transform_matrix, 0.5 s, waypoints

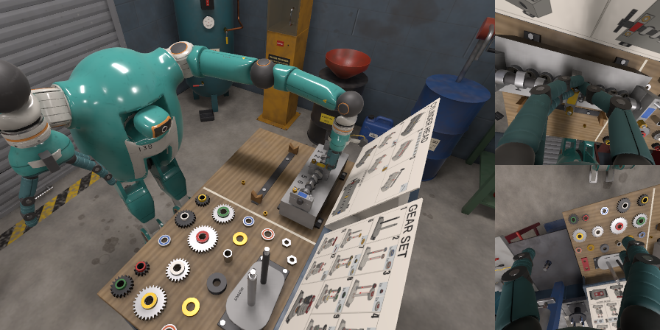R 418 -320 1205, 0 1 -100, 0 100 1, 126, tips 0 -75 146, 12 74 147, -12 74 147. L 646 347 975, 0 -2 -100, 40 -92 1, 0, tips 0 10 145, 12 1 143, -12 -12 147. Base. Camera 901 -341 1629, -49 53 -70, 73 69 1
right matrix: -1.000 0.000 0.001 0.418 0.000 1.000 0.005 -0.320 -0.001 0.005 -1.000 1.205; gripper: 0.126; thumb: 0.000 -0.075 0.146; index: 0.012 0.074 0.147; middle: -0.012 0.074 0.147
left matrix: 0.919 0.395 -0.004 0.646 0.395 -0.919 -0.016 0.347 -0.010 0.013 -1.000 0.975; gripper: 0.000; thumb: 0.000 0.010 0.145; index: 0.012 0.001 0.143; middle: -0.012 -0.012 0.147
base: 0.000 0.000 0.000

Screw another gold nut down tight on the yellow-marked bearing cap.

right matrix: -1.000 0.000 0.001 0.418 0.000 1.000 0.005 -0.319 -0.001 0.005 -1.000 1.205
left matrix: 0.832 -0.554 -0.007 0.645 -0.554 -0.832 -0.011 0.342 0.000 0.013 -1.000 0.975; thumb: 0.000 -0.004 0.137; index: 0.012 0.004 0.141; middle: -0.012 0.004 0.140
